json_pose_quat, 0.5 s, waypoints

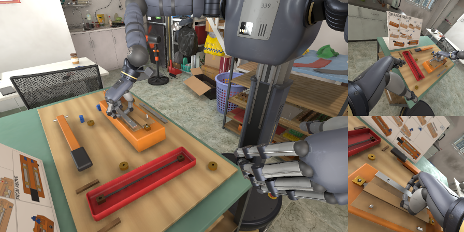R 563 -199 78, 0 0 -100, 100 -1 0, 4, tips 18 33 106, 18 60 108, 7 45 63, -10 42 56, -22 41 51. L 517 297 255, -36 -74 -57, -93 31 18, 96, tips 15 12 123, 21 -106 124, 4 -106 125, -13 -107 122, -28 -104 102. Base. Camera 766 371 441, -51 -67 -54, -78 63 -3
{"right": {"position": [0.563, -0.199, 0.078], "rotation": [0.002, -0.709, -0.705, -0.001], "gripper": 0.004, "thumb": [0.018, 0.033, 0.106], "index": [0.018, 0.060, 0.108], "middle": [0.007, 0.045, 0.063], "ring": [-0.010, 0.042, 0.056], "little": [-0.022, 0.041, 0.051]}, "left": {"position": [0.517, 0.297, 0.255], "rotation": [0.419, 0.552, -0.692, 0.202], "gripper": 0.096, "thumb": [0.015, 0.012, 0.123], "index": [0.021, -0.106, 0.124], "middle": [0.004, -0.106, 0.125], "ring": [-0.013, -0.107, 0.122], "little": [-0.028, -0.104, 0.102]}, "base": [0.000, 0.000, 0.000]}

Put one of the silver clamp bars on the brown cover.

{"right": {"position": [0.563, -0.199, 0.074], "rotation": [0.002, -0.710, -0.704, -0.001], "gripper": 0.000, "thumb": [0.017, 0.036, 0.105], "index": [0.019, 0.055, 0.105], "middle": [0.007, 0.044, 0.063], "ring": [-0.010, 0.043, 0.056], "little": [-0.021, 0.041, 0.051]}, "left": {"position": [0.517, 0.298, 0.255]}}
